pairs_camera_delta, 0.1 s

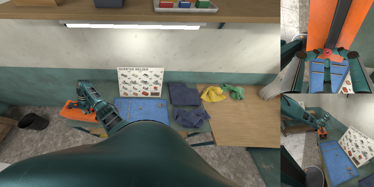R -380 125 743, 0 54 84, 39 -78 50, 30, tips 0 -22 153, 21 12 153, -20 11 153. Base. Camera 844, 0 -54 -84

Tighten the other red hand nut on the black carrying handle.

position x=+0 y=+4 z=-3 rotation rx=+0.0 ry=+11.6 rz=+18.1 grip=-12 thumb thumb_x=+0 thumb_y=+6 thumb_z=-3 index index_x=-9 index_y=-5 index_z=-4 middle middle_x=+8 middle_y=-4 middle_z=-4 | base forward=+0 left=+0 turn_left=+0.0
